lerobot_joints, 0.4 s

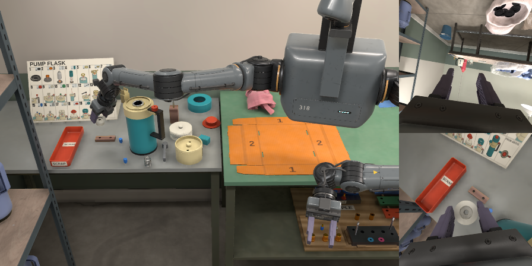R joints 101 46 96 77 46 5 79, 65 -904 918, -24 -47 -85, -89 47 -1, 49. L joints 71 28 -98 117 -9 -89 106, 537 20 924, 92 0 -39, 0 100 0, 49. Torso joints 335. Base. Camera 1417 -69 1876, -79 -23 -57, -26 96 -3
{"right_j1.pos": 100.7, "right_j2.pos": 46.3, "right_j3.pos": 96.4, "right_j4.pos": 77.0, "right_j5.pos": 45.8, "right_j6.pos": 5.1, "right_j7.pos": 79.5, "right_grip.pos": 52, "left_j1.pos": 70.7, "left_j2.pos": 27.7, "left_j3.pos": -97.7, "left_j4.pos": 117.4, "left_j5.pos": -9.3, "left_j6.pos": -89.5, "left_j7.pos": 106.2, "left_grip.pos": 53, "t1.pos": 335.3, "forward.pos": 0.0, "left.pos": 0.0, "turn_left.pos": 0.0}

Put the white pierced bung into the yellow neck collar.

{"right_j1.pos": 106.8, "right_j2.pos": 36.5, "right_j3.pos": 82.4, "right_j4.pos": 93.4, "right_j5.pos": 56.0, "right_j6.pos": 3.3, "right_j7.pos": 70.1, "right_grip.pos": 46, "left_j1.pos": 70.7, "left_j2.pos": 27.7, "left_j3.pos": -97.7, "left_j4.pos": 117.5, "left_j5.pos": -9.3, "left_j6.pos": -89.4, "left_j7.pos": 106.1, "left_grip.pos": 53, "t1.pos": 335.2, "forward.pos": -0.1, "left.pos": 0.0, "turn_left.pos": 0.0}
